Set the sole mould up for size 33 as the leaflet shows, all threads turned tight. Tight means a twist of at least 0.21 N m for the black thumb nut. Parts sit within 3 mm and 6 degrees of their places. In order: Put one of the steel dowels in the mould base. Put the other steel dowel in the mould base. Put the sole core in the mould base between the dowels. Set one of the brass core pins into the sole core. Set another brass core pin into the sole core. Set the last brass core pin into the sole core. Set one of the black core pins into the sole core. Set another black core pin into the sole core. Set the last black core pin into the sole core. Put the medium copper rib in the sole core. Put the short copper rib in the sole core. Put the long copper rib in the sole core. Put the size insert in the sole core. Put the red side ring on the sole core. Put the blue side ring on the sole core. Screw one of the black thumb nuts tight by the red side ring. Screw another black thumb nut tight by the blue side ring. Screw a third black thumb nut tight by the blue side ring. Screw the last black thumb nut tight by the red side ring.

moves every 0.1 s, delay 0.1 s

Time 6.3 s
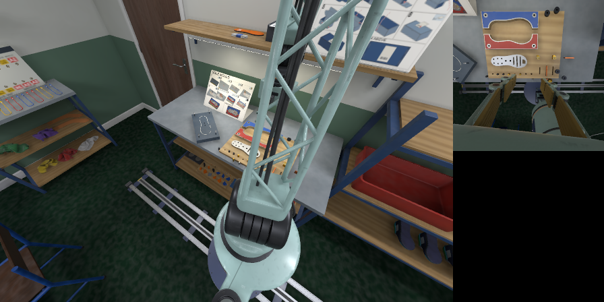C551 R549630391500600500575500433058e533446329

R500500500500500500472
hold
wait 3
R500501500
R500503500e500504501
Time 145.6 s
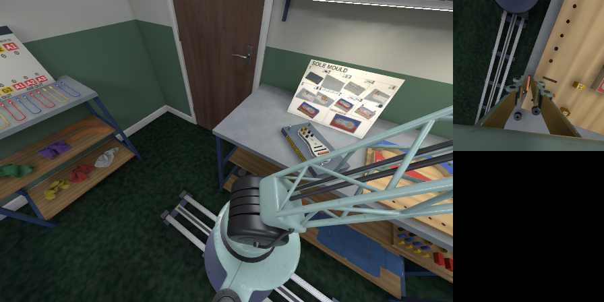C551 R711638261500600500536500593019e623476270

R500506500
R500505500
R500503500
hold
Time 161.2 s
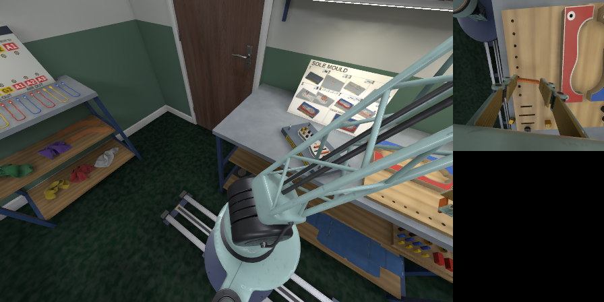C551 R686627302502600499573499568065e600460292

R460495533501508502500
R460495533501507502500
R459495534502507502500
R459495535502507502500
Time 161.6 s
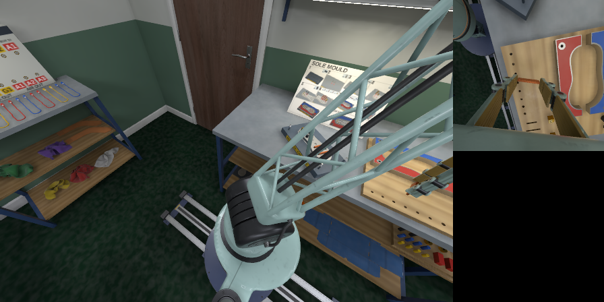C551 R668625316502600499581499559065e587454298

R459495534501507502500
R460495534501507502500
R460495534502508502500
R459495534502508502500
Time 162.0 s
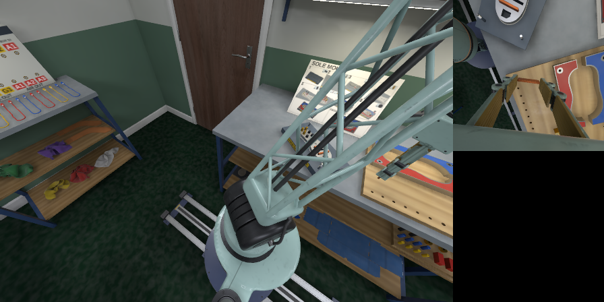C551 R650623331502600499587499550065e575450303

R459495534502507502500
R459495535502507502500
R459495535502507502500
R460495535502507503500
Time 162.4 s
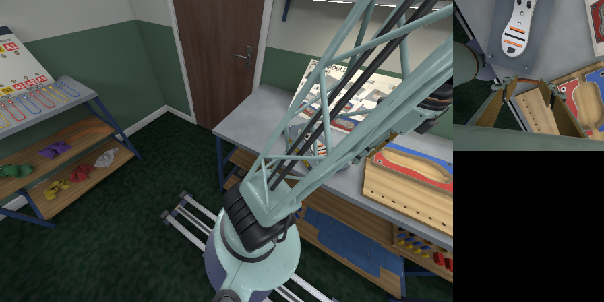C551 R632620346503600499592498539065e563447307

R460495534502507503500
R460497534502507502500
R464505530502507502500
R471514525502505502500
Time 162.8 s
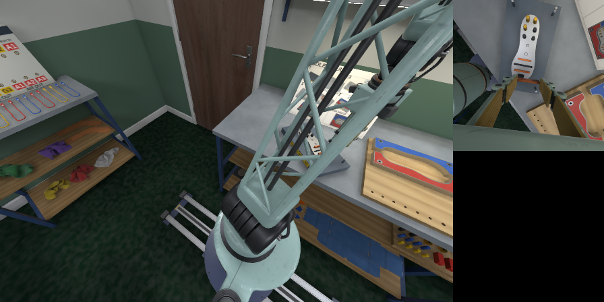C551 R615620360503600499596498529065e555445311

R484520515502503503500
R494519505
R500512501
R500504500
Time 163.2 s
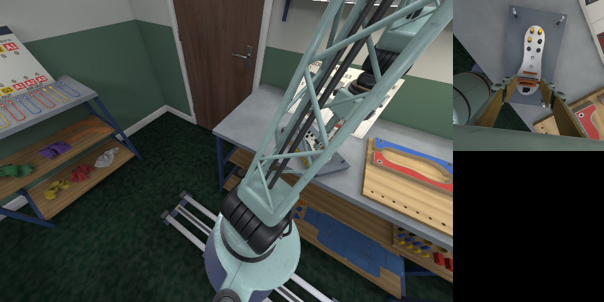C551 R610627364500600500596500527065e558447316

R500500500
hold
hold
hold
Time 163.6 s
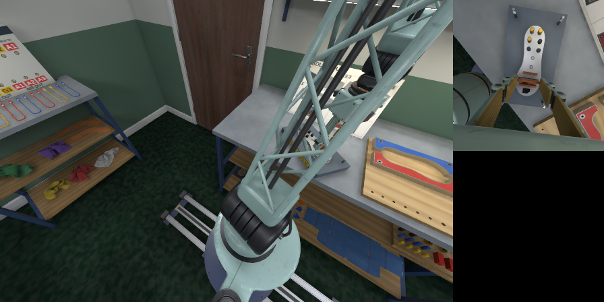C551 R610627364500600500596500527065e558447317

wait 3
R500501500
R500503500
R500505500
R500505500
R500505500
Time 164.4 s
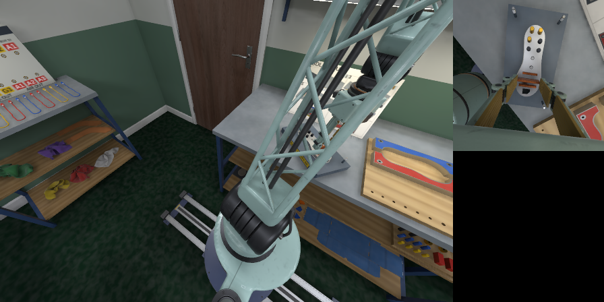C551 R610629364500600500596500527065e560448318

R500504500
R500505500
R500505500
R500505500
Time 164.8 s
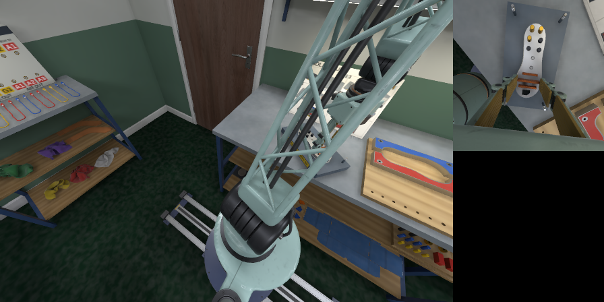C551 R610631364500600500596500527065e561449319

R500504500
R500503500
hold
R500500500
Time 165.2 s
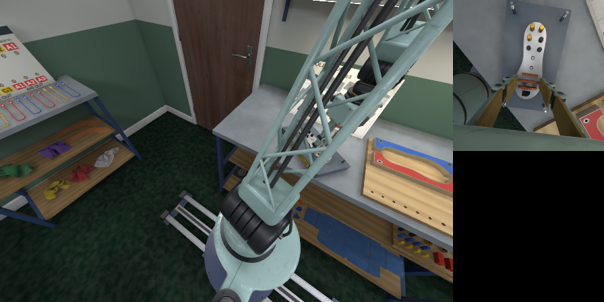C551 R610632364500600500596500527065e562449320

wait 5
R500500500500500500513
hold
hold
hold
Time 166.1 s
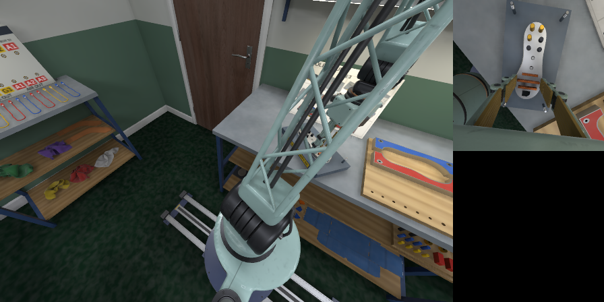C551 R610632364500600500596500527078e562449320

hold
hold
hold
hold
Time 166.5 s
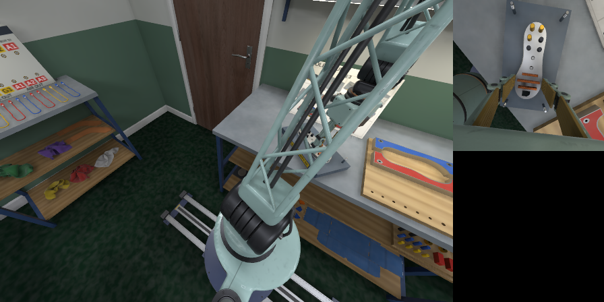C551 R610632364500600500596500527078e562449320

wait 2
R500489500
R503479498500501500500
R512477486500505500500
R524483475500508500500
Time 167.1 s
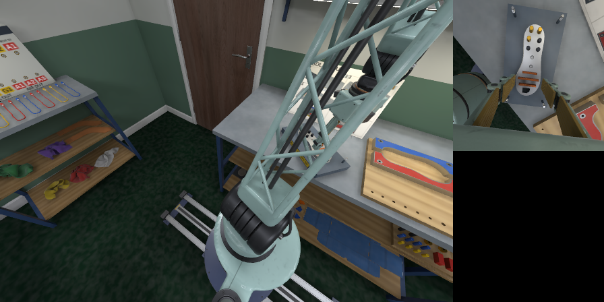C551 R612626361500600500597500523078e558447314

R532491466500511500500
R535500462499513500500
R538505460498514500500
R538505459498514499500
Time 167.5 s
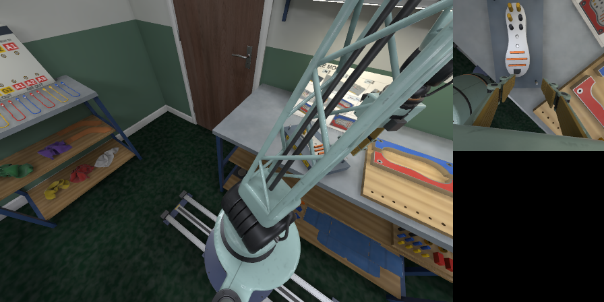C551 R627624346499600502600501505078e564447307

R538504460498514498500
R537504460497513498500
R537504459497513499500
R538505459498514499500
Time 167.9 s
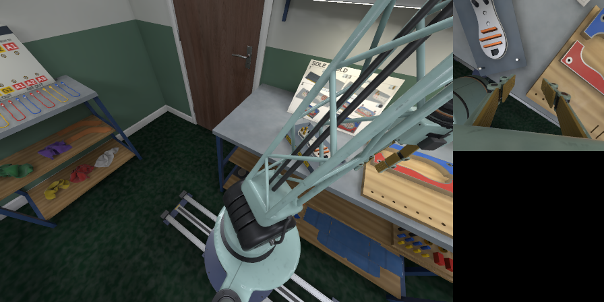C551 R644625328498600502599502485078e575450301

R538505459498514498500
R538505460497513498500
R537504460497513498500
R538505459497514498500
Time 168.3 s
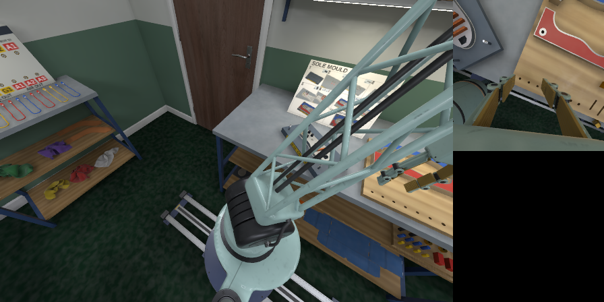C551 R660627311499600502594502465078e585453294

R537504459498514499500
R538505460498513499500
R538505459498513498500
R538504460498514498500
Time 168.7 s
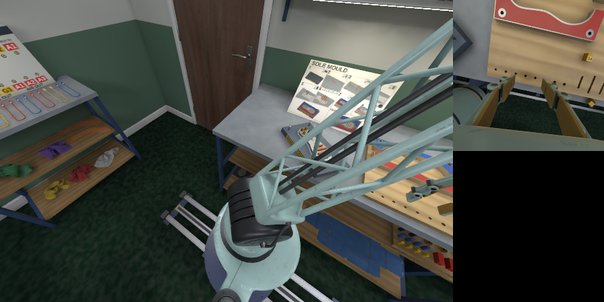C551 R676629294499600502585502447078e597458286

R538504460498514498500
R538505460497514499500
R537505460498513499500
R538505460498513498500
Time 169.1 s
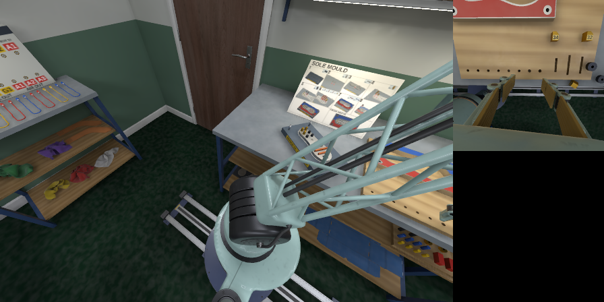C551 R693631276498600502572502430078e608465278

R538505459498514498500
R538505460498514499500
R537505461498513498500
R534505464498512498500
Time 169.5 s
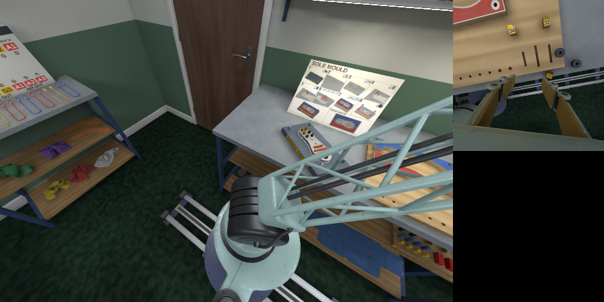C551 R709632259499600501556502417078e619473269

R524508473498509498500
R516510484499505498500
R507506493499502498500
hold
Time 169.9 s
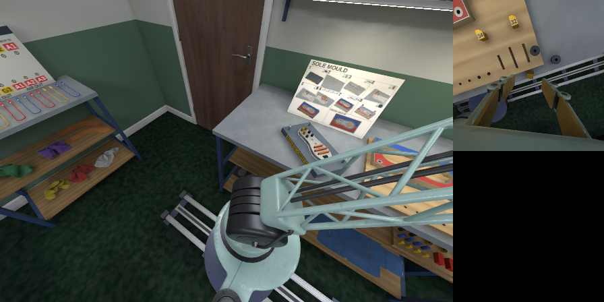C551 R717635251499600501548501412078e625479265

hold
hold
R500500501499500500460
R500500500499500500460
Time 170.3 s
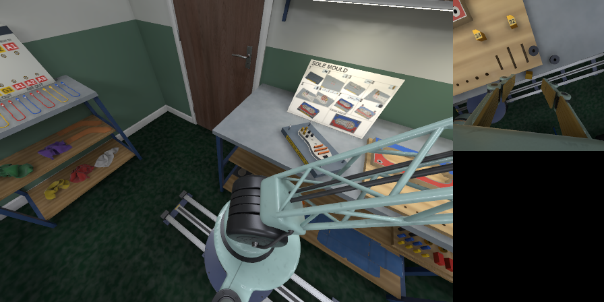C551 R717635251500600500548500412078e625478265

R501500500500500500460
R500500500500500500462
hold
hold
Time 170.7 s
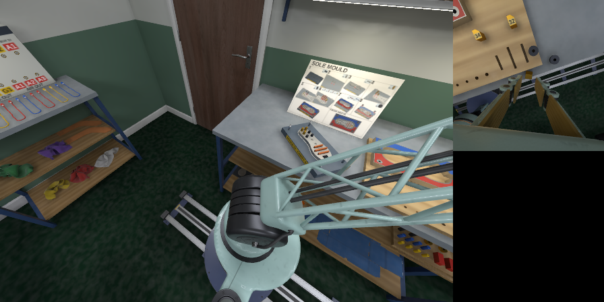C551 R717635251500600500548500412030e625478266

hold
hold
R500505500
R500510500500501500500
R500512500
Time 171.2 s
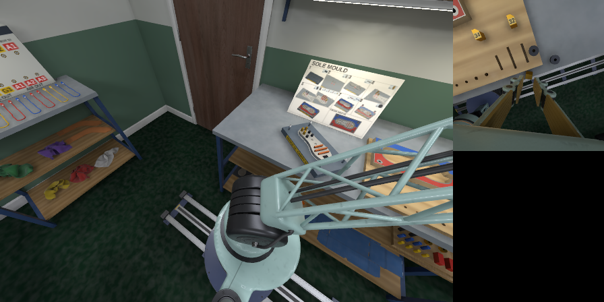C551 R717637251500600500548500412030e625479265

R500510500
hold
hold
hold
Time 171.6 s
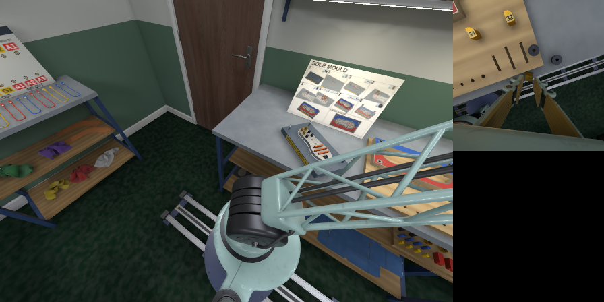C551 R717640251500600500547500412030e627480265

hold
R500501500
R500503500
R500504500
R500505500
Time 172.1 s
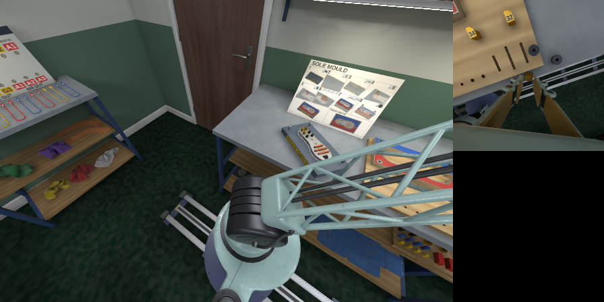C551 R717641251500600500547500412030e627481265

R499505500
R500505500
R500504500
R500505500
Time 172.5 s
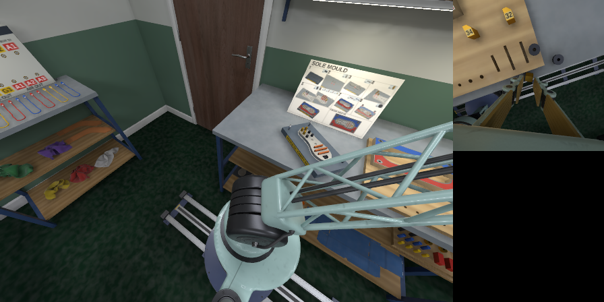C551 R717643251500600500547500412030e628481265

R500505500
hold
hold
hold
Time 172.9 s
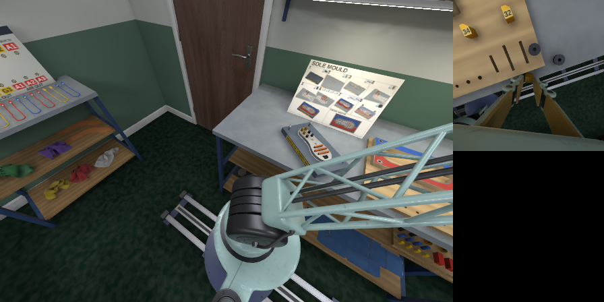C551 R717644251500600500547500412030e629482265

R500500500500500500470
hold
hold
hold
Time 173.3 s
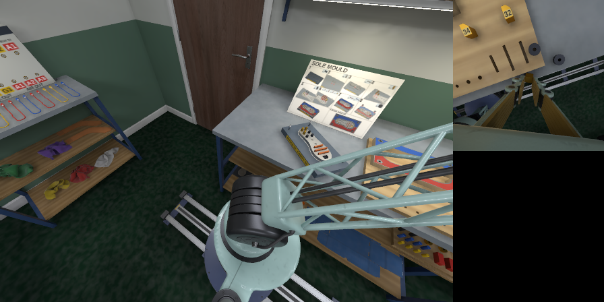C551 R717644251500600500547500412021e629482265

hold
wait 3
R500491501
R499481502501501500500
R493473509500505500500
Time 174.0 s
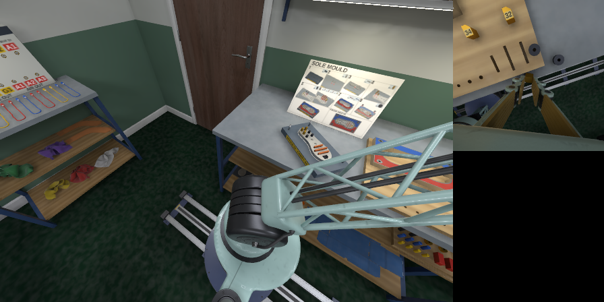C551 R717640252500600500547500412021e627480265

R487473518500509500500
R481482529500512500500
R478495534500515501500
R476502537501517501500
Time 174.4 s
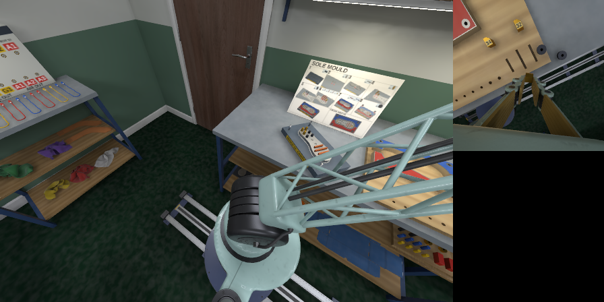C551 R709633263501600499530499405021e618472272

R476502537501517501500
R475502537501517501500
R475502537501517501500
R475501536501516501500
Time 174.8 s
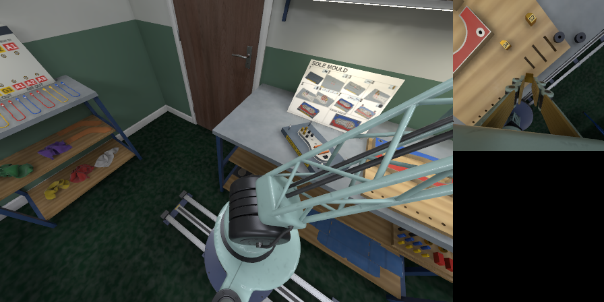C551 R698634279501600499504499400021e612467281

R476502537502516501500
R475502537502517502500
R476502537502517501500
R476501537501517501500
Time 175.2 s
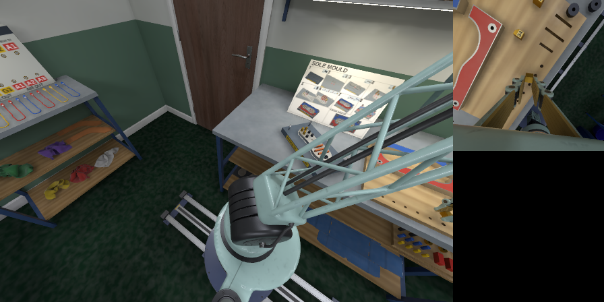C551 R687635295501600499478499402021e606464289

R475502536501517501500
R476502535501516501500
R479503532502514501500
R485507523502510501500
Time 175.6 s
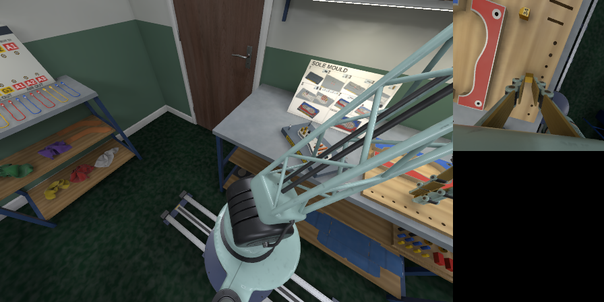C551 R676636310501600498455499411021e601461297

R493511512502506501500
R497508504
hold
hold
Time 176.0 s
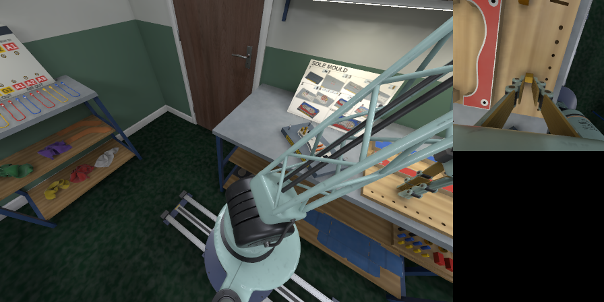C551 R674639314500600500450500413021e602462299

R501500500
hold
hold
R500500500
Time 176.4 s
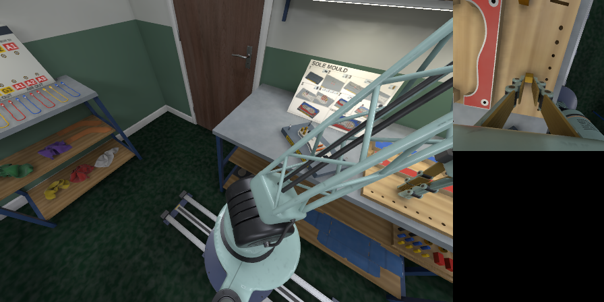C551 R674639314500600500450500413021e602462298

R500502500
R500503500
R500504500
hold
R500500500
